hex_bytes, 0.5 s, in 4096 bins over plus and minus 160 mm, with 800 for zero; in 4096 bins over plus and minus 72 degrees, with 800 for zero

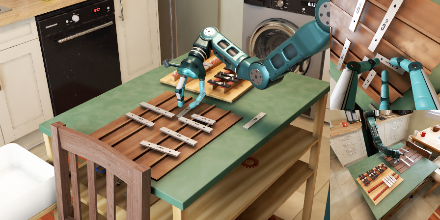R 34 755 1411, -24 93 -29, 59 38 71, 30, tips 0 -23 153, 21 12 153, -20 12 152. Base. Camera 802, -2 48 87, 100 5 0

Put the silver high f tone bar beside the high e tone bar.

80A8478C47FF810816CBA800800800800800800800800800800800800
